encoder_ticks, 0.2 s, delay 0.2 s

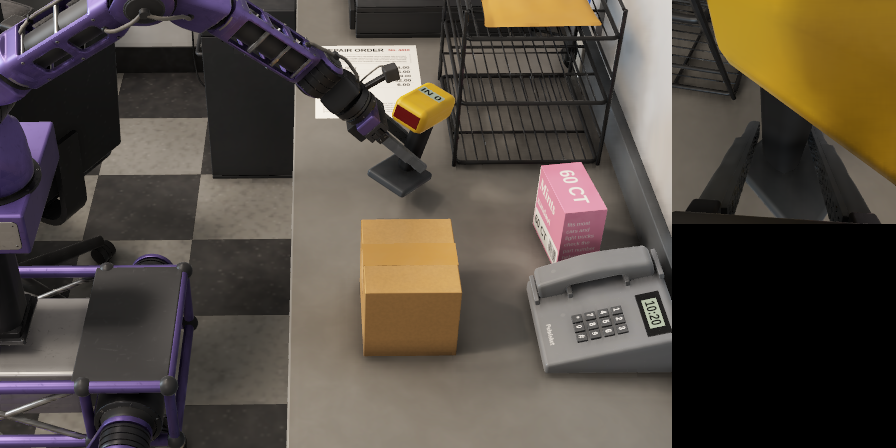R joints 11 49 28 92 -104 19 -87, 727 91 89, 70 4 -71, 7 -100 1, 49. Torso joints 69. Camera 560 -1488 1220, 1 78 -63, 100 -2 0
2173,2604,2368,3099,860,2263,1058,49,69

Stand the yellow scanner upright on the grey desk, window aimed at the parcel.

2279,2628,2408,3097,749,2093,948,39,69
